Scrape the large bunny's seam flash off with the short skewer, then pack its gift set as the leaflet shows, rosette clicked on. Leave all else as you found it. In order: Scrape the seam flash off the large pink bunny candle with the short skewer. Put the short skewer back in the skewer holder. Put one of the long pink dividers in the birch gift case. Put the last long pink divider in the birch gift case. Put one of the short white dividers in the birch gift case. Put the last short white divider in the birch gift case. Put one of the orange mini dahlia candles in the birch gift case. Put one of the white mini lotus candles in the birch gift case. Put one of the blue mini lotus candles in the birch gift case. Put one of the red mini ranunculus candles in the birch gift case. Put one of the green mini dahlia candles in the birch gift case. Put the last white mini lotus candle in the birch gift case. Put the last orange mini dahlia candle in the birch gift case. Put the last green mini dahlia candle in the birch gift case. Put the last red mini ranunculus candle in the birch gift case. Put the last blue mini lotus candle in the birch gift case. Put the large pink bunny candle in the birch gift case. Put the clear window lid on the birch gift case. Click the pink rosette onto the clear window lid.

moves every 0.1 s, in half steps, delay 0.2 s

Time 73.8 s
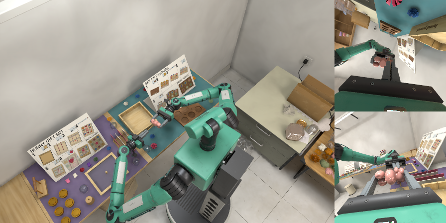C557 R473859458435500424425517564076e598857525 L460864450566514574425517564002e422865316

L517496521502500498500
L520496527
L520496528504498497500
L520496527
L519496523
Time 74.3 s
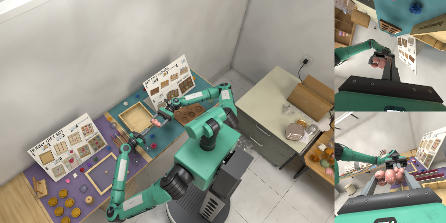C557 R473859458435500424425517564076e599857525 L463864456566512574425518564002e422867322

L503498505
L487500486502500500500
L477498476
L477498476
L477498476502500498500
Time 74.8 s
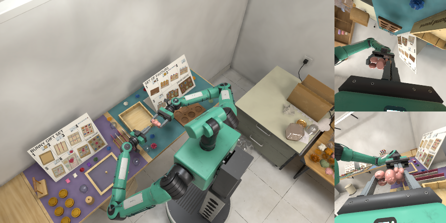C557 R473859458436500424425517563076e598857525 L462864456566511574425517564002e423868322

L477498478
L487498486
hold
L502498498
hold
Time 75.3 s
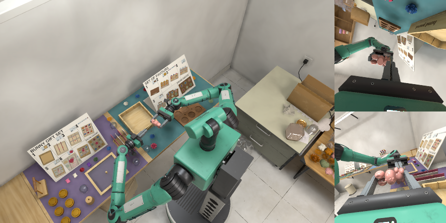C557 R473859458435500424425517564076e598857525 L458864452566510575425518564002e424868318

hold
hold
L510498510502500500500
L519498521
L522498526502498498500
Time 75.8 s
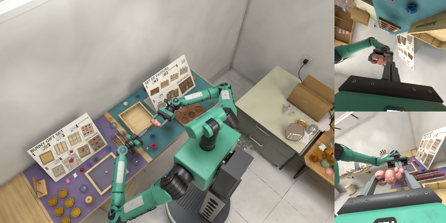C557 R473859458435500424425517564076e598857525 L459864453566509575425517564002e424868319

L522496526e498506529
L522496526502500498500e498506529
L519496525502500500500e498506529
L513496514502500500500
hold
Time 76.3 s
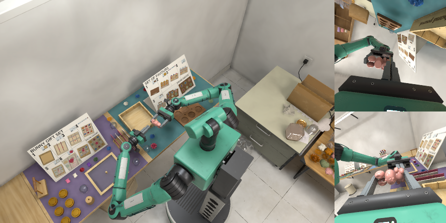C557 R473859458435500424425517564076e598857525 L463863460566508575425518564002e423870326

L504498497
hold
L499500496
L485504479
L471510459
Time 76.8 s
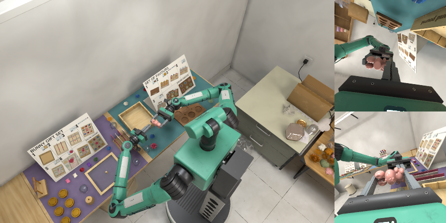C557 R473859458436500424425517563076e598857525 L463863460566507575425517564002e423871326

L461508449
L459502449
L459500449
L464500452
L484502464
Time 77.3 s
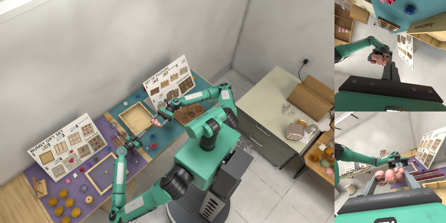C557 R473859458435500424425517564076e598857525 L454865448565507575425517564002e425869314

L507502476
L519502484
L518502486
hold
hold
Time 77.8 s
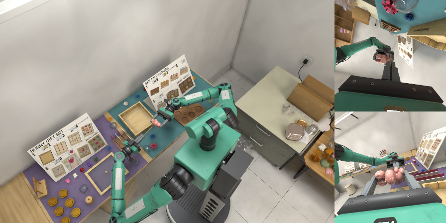C557 R473859458435500424425517563076e598857525 L454866442565507575425518564002e427867308

hold
hold
hold
L500482500
L496462503
L495444505
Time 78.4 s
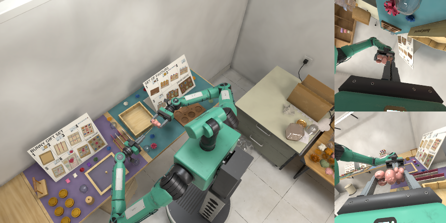C557 R473859458435500424425517563076e598857525 L454865442565507575425518564002e427867307

L493436506
L493442506502500500500
L497458505
L511478514e490494519
L524492526e490500529
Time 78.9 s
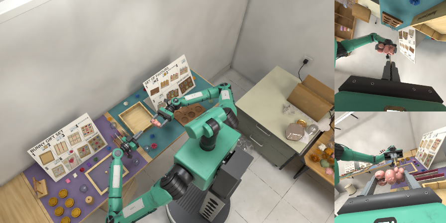C557 R473859458435500424425517564076e598857525 L452851443566507575425517564002e422862310

L529498533
L531500532
L530506528498500502500
L528512527495500505500
L524510526493500506500
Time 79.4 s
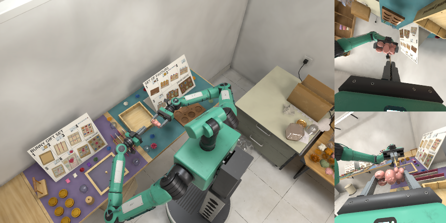C557 R473859458436500424425517563076e598857525 L460851452566508575425517564002e420863318

L523508524495502505500
L523506522495502505500
L521506520
L505506503495500505500
L489506484495500505500
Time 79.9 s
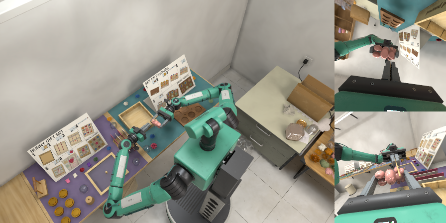C557 R473860458435500424425518564076e599857525 L465853458566512574425517564002e418862326

L476506474495500503500
L474504473495500503500
L476500474496500503500
L479502480496502503500
L491502498496500503500
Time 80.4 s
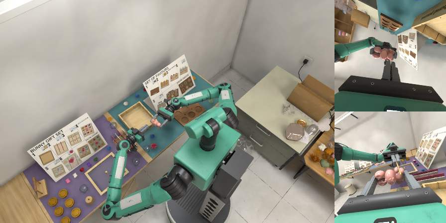C557 R473859458435500424425518564076e598857525 L459854453566517573425518564002e417859321

L505502515497500505500
L515502525
L520502528497500505500
L522504528495498503500
L515502523496500503500
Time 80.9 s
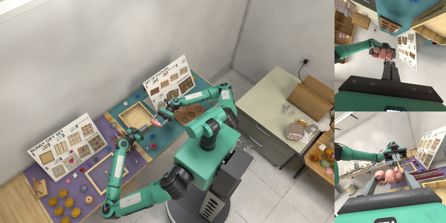C557 R473859458435500424425518564076e599857525 L461855457566520572425517564002e416859325

L494494499
L470486472
L459486451
L458492447e504486448
L459498449500500500500e504484450
